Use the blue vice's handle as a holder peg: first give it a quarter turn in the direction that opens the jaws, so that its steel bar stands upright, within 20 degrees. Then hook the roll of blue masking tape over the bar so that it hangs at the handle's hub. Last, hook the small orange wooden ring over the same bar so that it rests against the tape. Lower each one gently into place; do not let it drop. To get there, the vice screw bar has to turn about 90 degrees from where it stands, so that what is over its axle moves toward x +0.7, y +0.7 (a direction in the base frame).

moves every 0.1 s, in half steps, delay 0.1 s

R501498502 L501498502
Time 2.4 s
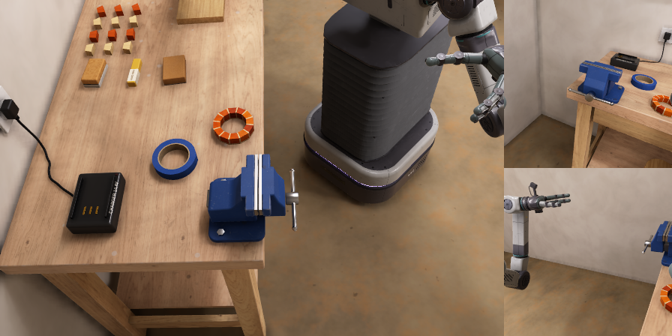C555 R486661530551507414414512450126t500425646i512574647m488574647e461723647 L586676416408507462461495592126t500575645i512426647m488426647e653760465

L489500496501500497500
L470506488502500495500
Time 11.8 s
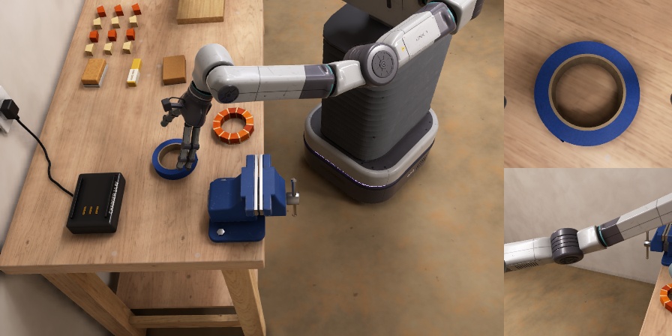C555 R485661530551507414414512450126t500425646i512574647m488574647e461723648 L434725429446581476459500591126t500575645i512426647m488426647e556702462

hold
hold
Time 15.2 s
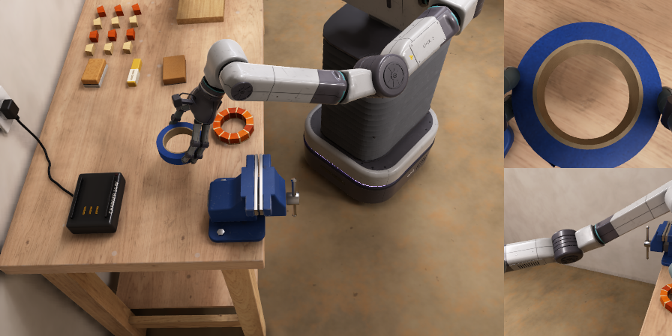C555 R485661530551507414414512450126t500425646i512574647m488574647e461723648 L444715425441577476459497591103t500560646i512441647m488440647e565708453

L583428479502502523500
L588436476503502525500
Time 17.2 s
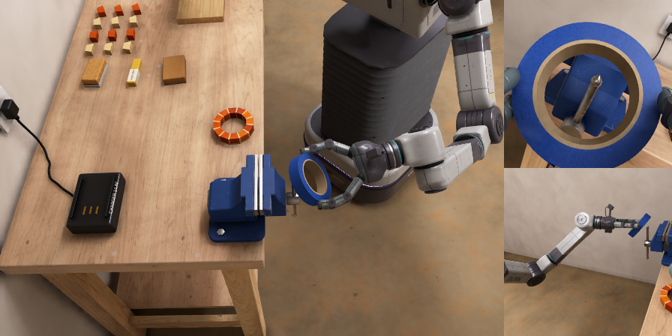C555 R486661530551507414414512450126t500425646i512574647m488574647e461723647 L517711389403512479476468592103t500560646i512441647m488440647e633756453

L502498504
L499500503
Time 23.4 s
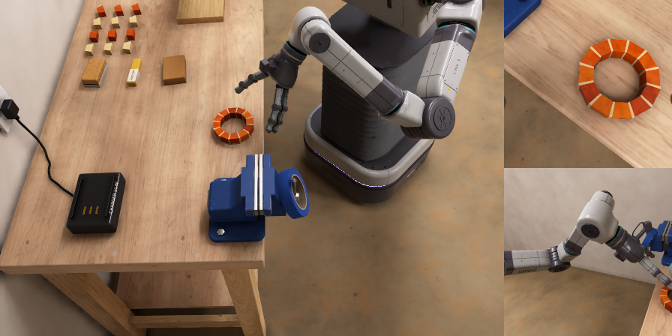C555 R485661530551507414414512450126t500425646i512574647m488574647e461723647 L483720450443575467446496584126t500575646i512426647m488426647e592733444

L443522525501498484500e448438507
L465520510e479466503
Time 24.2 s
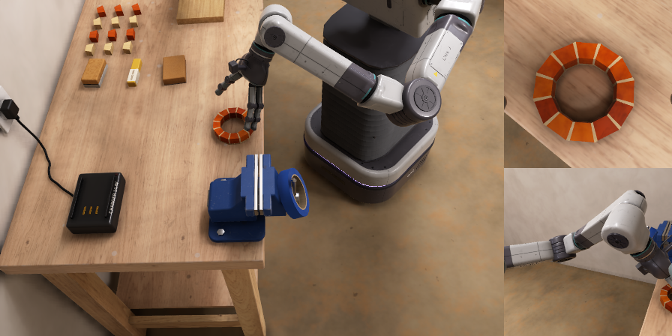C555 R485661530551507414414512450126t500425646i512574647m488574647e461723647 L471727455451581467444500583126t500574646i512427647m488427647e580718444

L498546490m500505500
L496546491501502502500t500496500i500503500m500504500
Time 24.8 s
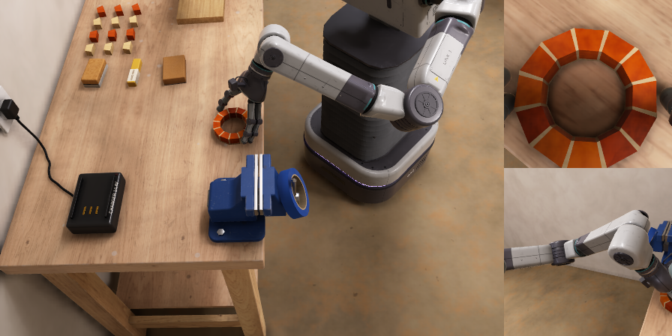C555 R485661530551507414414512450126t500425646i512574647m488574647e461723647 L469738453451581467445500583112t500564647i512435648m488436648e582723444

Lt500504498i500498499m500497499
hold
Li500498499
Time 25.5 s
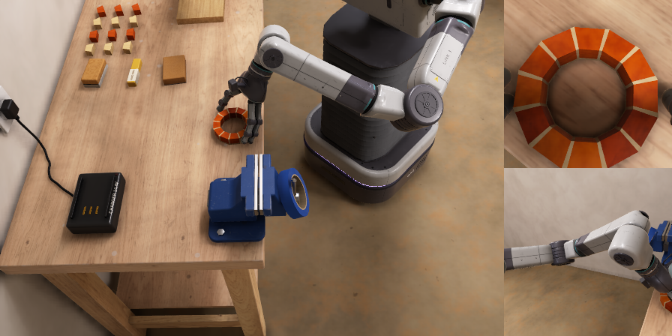C555 R485661530551507414414512450126t500425646i512574647m488574647e461723647 L469738453451581468445500583118t500568645i512433646m488433647e582723444

hold
Lt500493500i500506500m500505500
Lt500488500i500511500m500510500
Lt500488500i500512500m500511500
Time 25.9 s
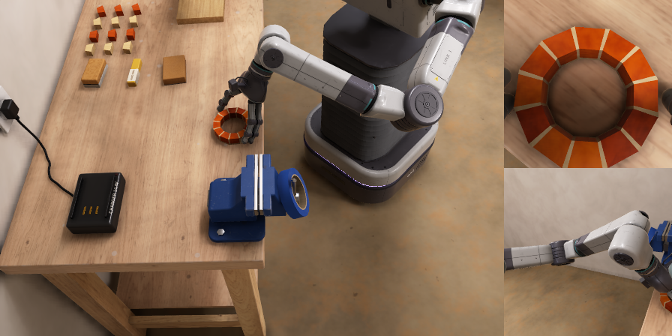C555 R485661530551507414414512450126t500425646i512574647m488574647e461723647 L469738453451581468445500583115t500566645i512435647m488435647e582723444

Lt500492500i500511500m500511500
Lt500495502i500506501m500504501
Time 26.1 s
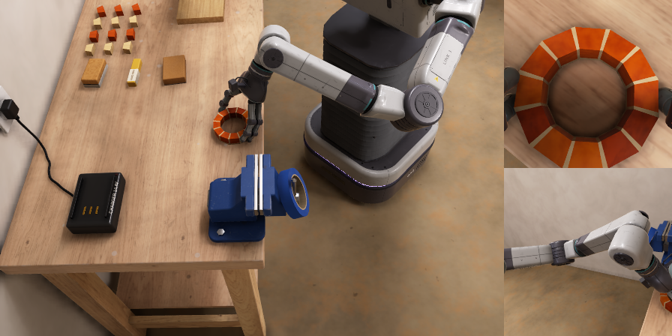C555 R485661530551507414414512450126t500425646i512574647m488574647e461723647 L469738453451581468445500583103t500561645i512441646m488441647e582723444

Lt500484503i500512502m500510502
Lt500474502i500518502m500517502
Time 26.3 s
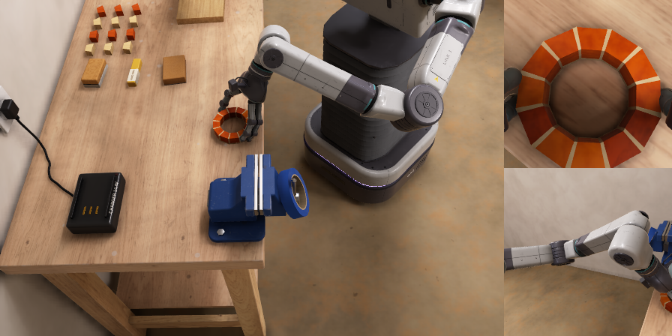C555 R485661530551507414414512450126t500425646i512574647m488574647e461723647 L469738453451581468445500583103t500561645i512442646m488442647e582723444

hold
Lt500472499i500522500m500521500
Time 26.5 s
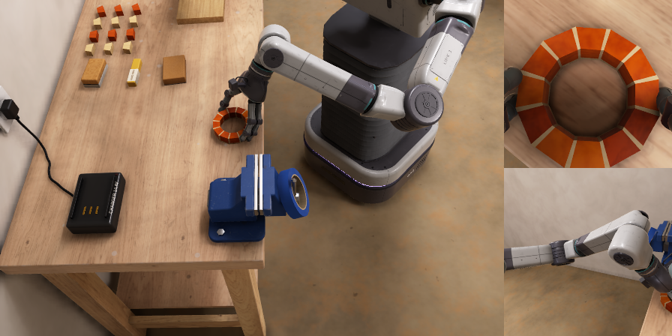C555 R485661530551507414414512450126t500425646i512574647m488574647e461723647 L469738453451581468445500583100t500560646i512443647m488442647e582723444

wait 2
Lt500473500
hold
L505484497
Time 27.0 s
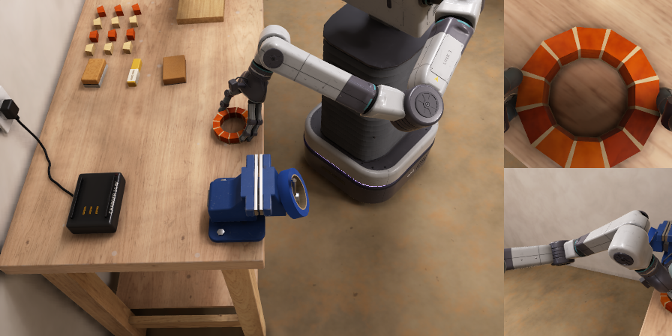C555 R485661530551507414414512450126t500425646i512574647m488574647e461723647 L469738453451581468445500583100t500560646i512443647m488442647e583723444

L511462495
L526440485500500504500
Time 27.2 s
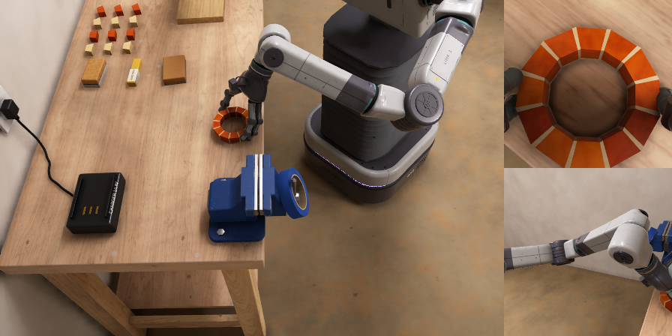C555 R485661530551507414414512450126t500425646i512574647m488574647e461723647 L470735452451581468445500583100t500560646i512443647m488442647e583722443

L551430472500500509500
L570432456500502518500e570504470
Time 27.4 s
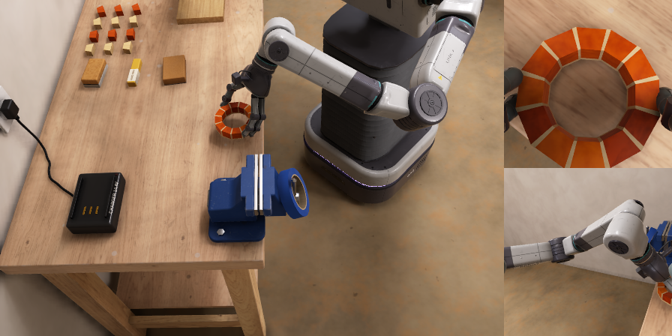C555 R485661530551507414414512450126t500425646i512574647m488574647e461723647 L473730451449580468445499583100t500560646i512443647m488442647e584720442

L584442448499504527500
L585458445500504533500
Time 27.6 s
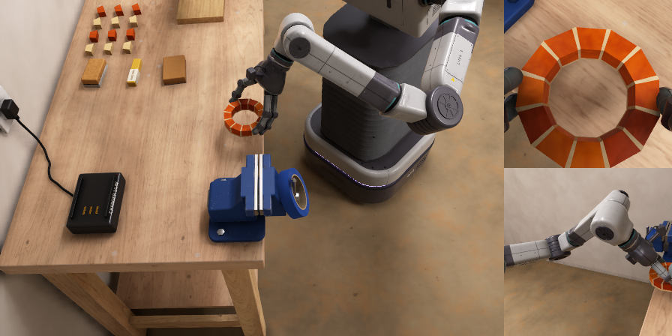C555 R486661530551507414414512450126t500425646i512574647m488574647e461723647 L483721444440574468446493584100t500560646i512443647m488442647e598722437

L582462444499504536500
L578466446499504536500
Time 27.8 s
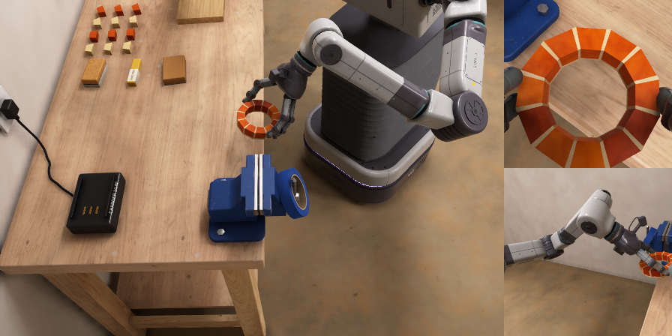C555 R486661530551507414414512450126t500425646i512574647m488574647e461723647 L490718439433567469448488585100t500560646i512443647m488442647e606723435

L576468445499502536500
L570472443499504536500
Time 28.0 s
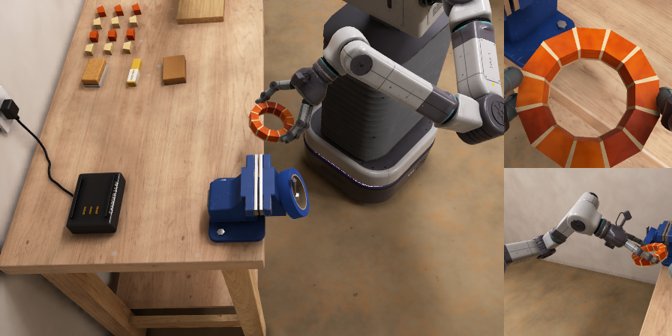C555 R486661530551507414414512450126t500425646i512574647m488574647e461723647 L500714432422554469452480585100t500560646i512443647m488442647e628726435

L566476438499504536500
L565478432500504538500
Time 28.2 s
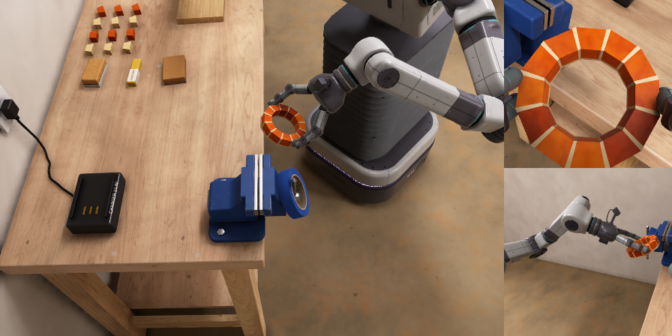C555 R486661530551507414414512450126t500425646i512574647m488574647e461723647 L505712427417546470456475586100t500560646i512443647m488442647e635726436

L561478432498504538500
L551480425498504538500e585488531
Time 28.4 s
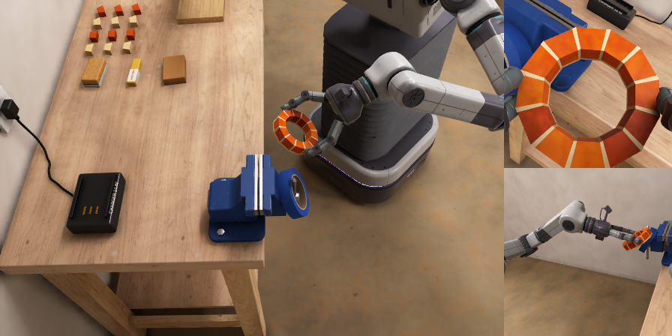C555 R486661530551507414414512450126t500425646i512574647m488574647e461723647 L513709418409531471462469587100t500560646i512443647m488442647e655723440

L542484416498504538500e555504527
L527496406499504536500e513544523
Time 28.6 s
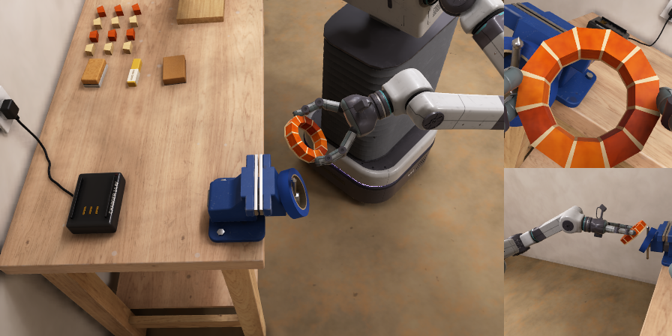C555 R486661530551507414414512450126t500425646i512574647m488574647e461723647 L517707411406521473467465588100t500560646i512443647m488442647e659722442

L507508402498502534500e459606526
L492520413499500531500e422636532
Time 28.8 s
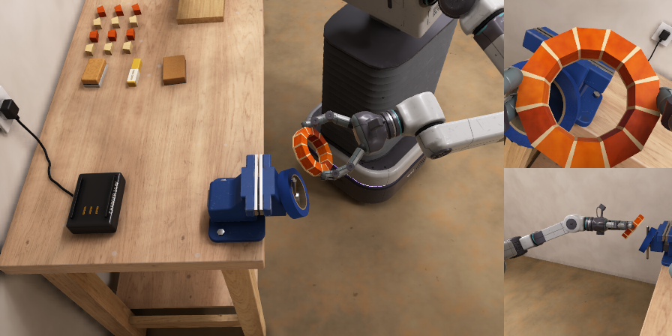C555 R486661530551507414414512450126t500425646i512574647m488574647e461723647 L519707398404506474474461588100t500560646i512443647m488442647e659732446

L482528442499500522500
L483520473500502513500
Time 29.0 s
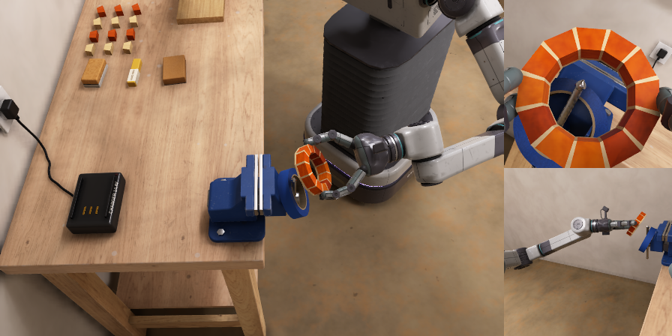C555 R486662529551507414414512450126t500425646i512574647m488574647e461723647 L518710391403498474477459588100t500560646i512443647m488442647e651744450

L490506493
hold
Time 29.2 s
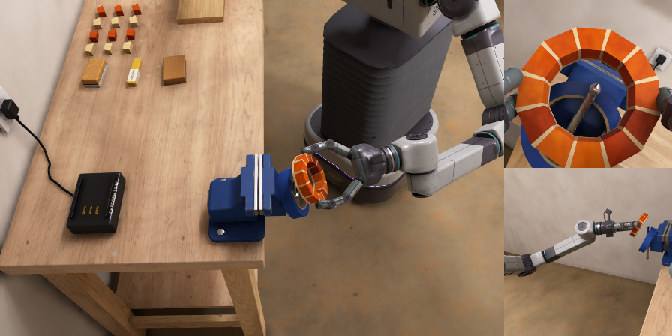C555 R486661530551507414414512450126t500425646i512574647m488574647e461723647 L517712389403496475479459589100t500560646i512443647m488442647e647749451

hold
L501498502500498500500
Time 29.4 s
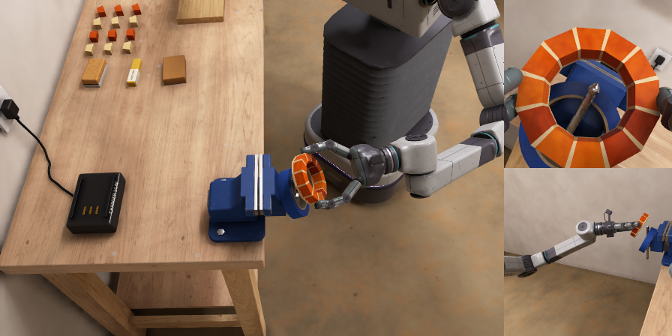C555 R486661530551507414414512450126t500425646i512574647m488574647e461723647 L517711389403496475479459589100t500560646i512443647m488442647e647748451

hold
hold
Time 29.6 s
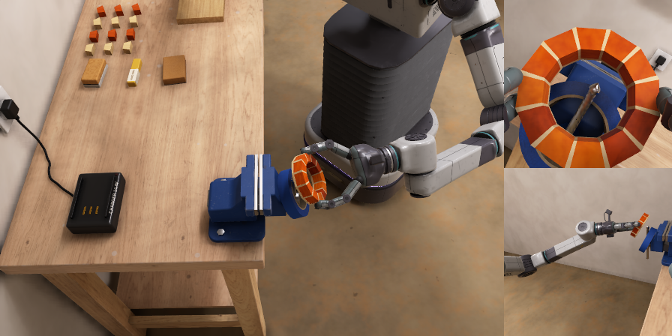C555 R486661530551507414414512450126t500425646i512574647m488574647e461723647 L516712389403496474478459588100t500560646i512443647m488442647e647748451

L491504504500500504500
L482510504499500507500
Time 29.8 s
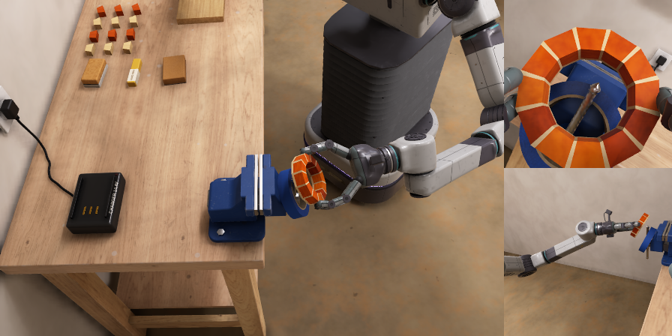C555 R486661530551507414414512450126t500425646i512574647m488574647e461723647 L516712389404494474479459588100t500560646i512443647m488442647e646749452

L476516505499500507500
L479512503499500507500
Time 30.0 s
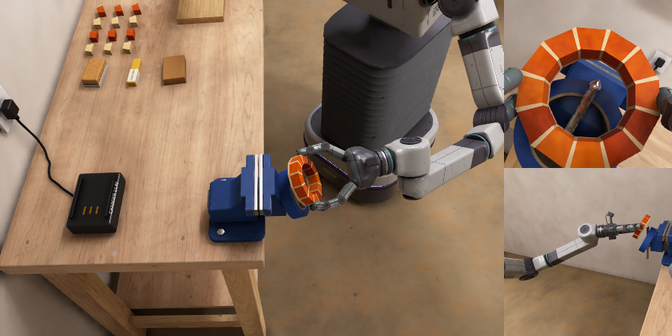C555 R486661530551507414414512450126t500425646i512574647m488574647e461723647 L513714390404492474480458589100t500560646i512443647m488442647e642753453

L482514504499500507500
L488514503501500506500
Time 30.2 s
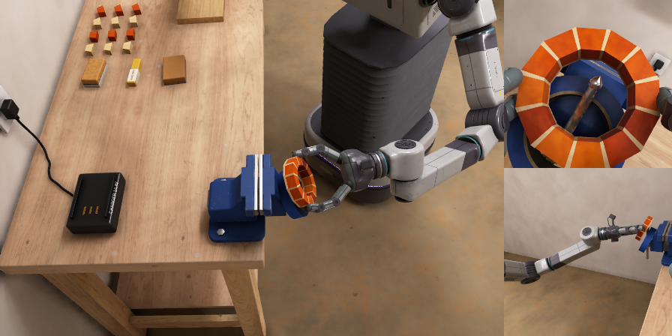C555 R486661530551507414414512450126t500425646i512574647m488574647e461723647 L511715390404490474481458589100t500560646i512443647m488442647e640755454

L497512504501500506500
L504508503
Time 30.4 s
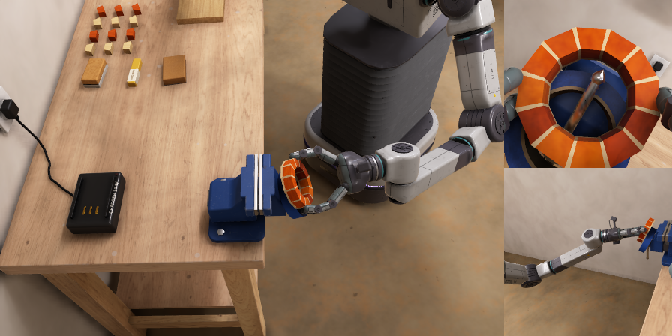C555 R486661530551507414414512450126t500425646i512574647m488574647e461723647 L510717390404487474482458589100t500560646i512443647m488442647e636759458

L504508503
L504506500
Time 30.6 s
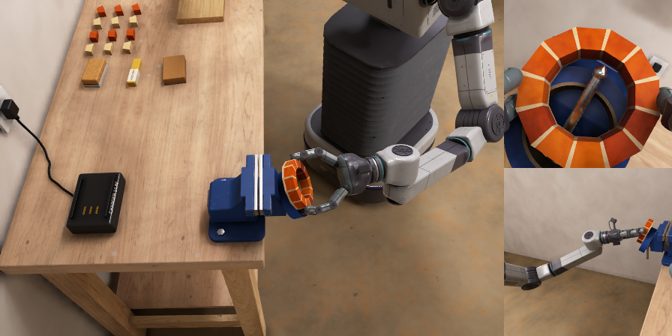C555 R486661530551507414414512450126t500425646i512574647m488574647e461723647 L510718390404487474482457589100t500560646i512443647m488442647e636760458

hold
hold
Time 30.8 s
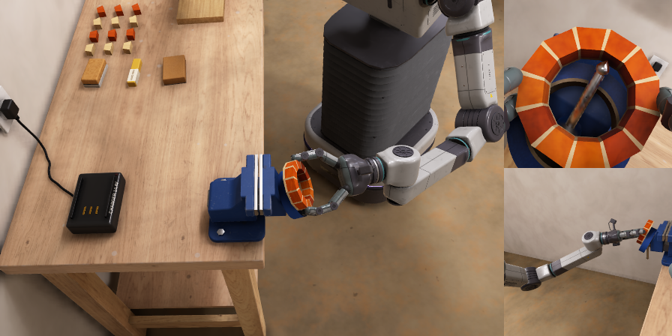C555 R486661530551507414414512450126t500425646i512574647m488574647e461723647 L511719390404487474482457589100t500560646i512443647m488442647e636761459

hold
Lt500486501i500511501m500510501
Lt500501500i500500501m500500501
Li500499500m500499500
Lt500501500i500499500m500499500
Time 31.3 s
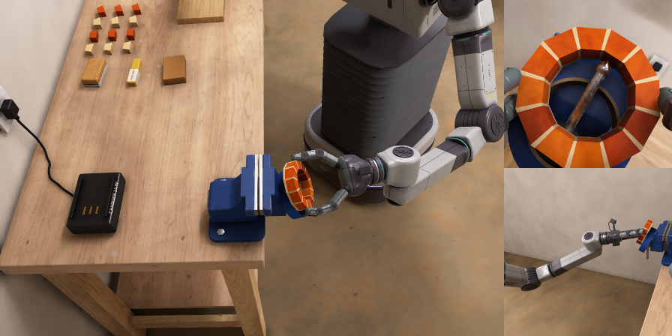C555 R486661530551507414414512450126t500425646i512574647m488574647e461723647 L511719390404487474482457589104t500562645i512441647m488441647e636761459

L501498502t500501500i500499500m500499500
Lt500502500i500498500m500498500
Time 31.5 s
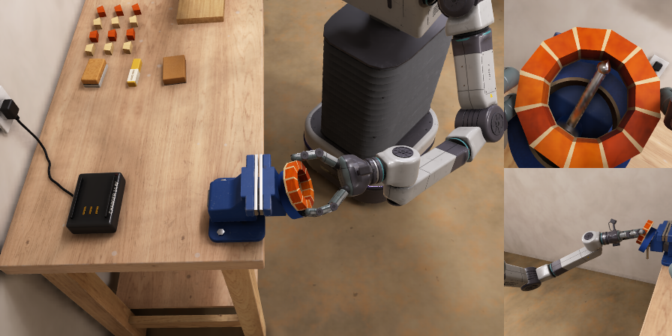C555 R486661530551507414414512450126t500425646i512574647m488574647e461723647 L511719390404487474482457589105t500562645i512440647m488440647e636761459

Lt500508500i500492500m500492500
Lt500509500i500490500m500491500
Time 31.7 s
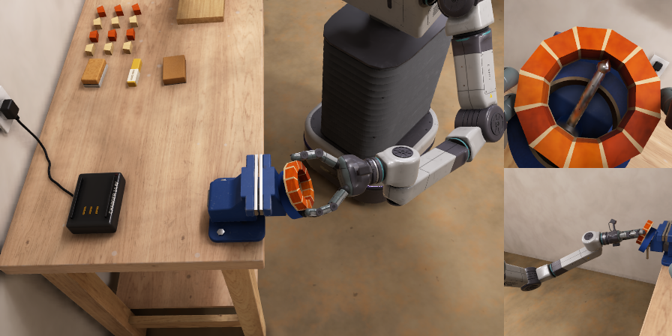C555 R486661530551507414414512450126t500425646i512574647m488574647e461723647 L511719390404487474482457589108t500564645i512439647m488439647e636761459

Lt500506500
L501496502
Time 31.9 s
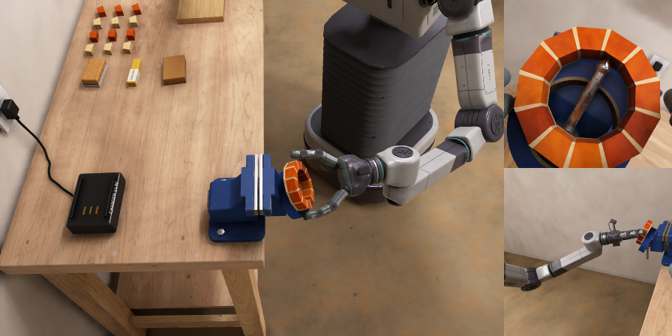C555 R486661530551507414414512450126t500425646i512574647m488574647e461723647 L511719390404487474482457589124t500571645i512430646m488431647e636761459

hold
L503496501
L512496503
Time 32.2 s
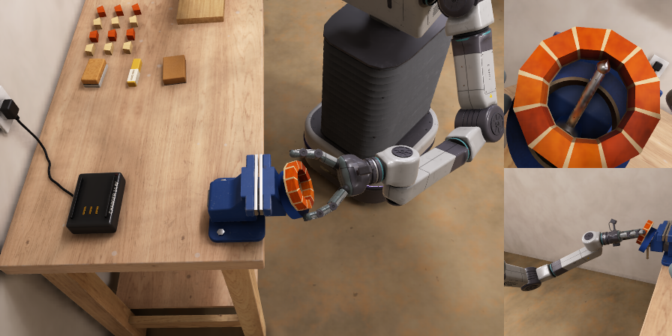C555 R486661530551507414414512450126t500425646i512574647m488574647e461723647 L510719390404487474482457589125t500572645i512430646m488430647e636761459

L530496508
L548492513499500498500
